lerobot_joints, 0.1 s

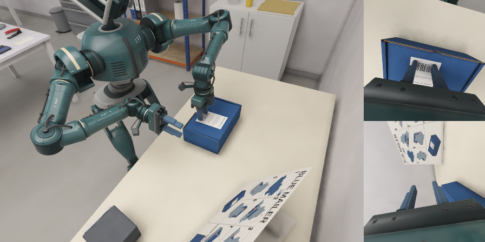R joints 79 43 -100 131 -12 -73 5, 503 -76 163, 95 27 -14, -13 -5 -99, 40. L joints 106 28 -109 98 102 -77 82, 459 98 89, 1 0 -100, -26 97 0, 36. Torso joints 363. Base. Camera 934 -422 762, -54 45 -71, 69 72 -6
{"right_j1.pos": 79.1, "right_j2.pos": 43.4, "right_j3.pos": -100.2, "right_j4.pos": 131.1, "right_j5.pos": -11.6, "right_j6.pos": -72.9, "right_j7.pos": 5.0, "right_grip.pos": 37, "left_j1.pos": 106.2, "left_j2.pos": 28.1, "left_j3.pos": -109.2, "left_j4.pos": 98.4, "left_j5.pos": 102.3, "left_j6.pos": -76.9, "left_j7.pos": 81.7, "left_grip.pos": 33, "t1.pos": 363.0, "forward.pos": 0.0, "left.pos": 0.0, "turn_left.pos": 0.0}

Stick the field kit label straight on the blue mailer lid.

{"right_j1.pos": 79.1, "right_j2.pos": 43.4, "right_j3.pos": -100.2, "right_j4.pos": 131.1, "right_j5.pos": -11.6, "right_j6.pos": -73.1, "right_j7.pos": 5.0, "right_grip.pos": 37, "left_j1.pos": 107.7, "left_j2.pos": 29.2, "left_j3.pos": -108.1, "left_j4.pos": 99.0, "left_j5.pos": 103.7, "left_j6.pos": -78.7, "left_j7.pos": 81.3, "left_grip.pos": 33, "t1.pos": 362.8, "forward.pos": -0.2, "left.pos": 0.0, "turn_left.pos": 0.0}
